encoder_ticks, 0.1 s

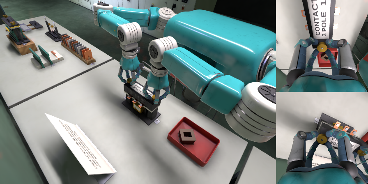R joints 86 52 -66 120 99 -94 11, 366 -144 148, -1 -1 -100, 25 97 -1, 31, tips 0 -22 123, 23 0 123, 0 22 123, -23 0 123. L joints 96 28 -71 107 -82 91 -32, 346 7 146, 0 1 -100, -64 -77 -1, 31, tips 0 22 123, 22 0 123, 0 -22 123, -22 0 123. Torso joints 453. Base. Camera 670 288 588, -45 -55 -70, -79 61 3
3027,2635,1298,3410,3169,981,2168,31,0,-22,123,23,0,123,0,22,123,-23,0,123,3140,2369,1237,3261,1114,3079,1682,31,0,22,123,22,0,123,0,-22,123,-22,0,123,453,0,0,2048

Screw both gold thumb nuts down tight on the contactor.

3013,2628,1317,3407,3163,964,1834,31,0,-21,123,22,0,123,0,22,123,-23,0,123,3152,2375,1224,3264,1121,3063,2019,31,0,22,123,22,0,123,0,-22,123,-22,0,123,453,0,0,2048
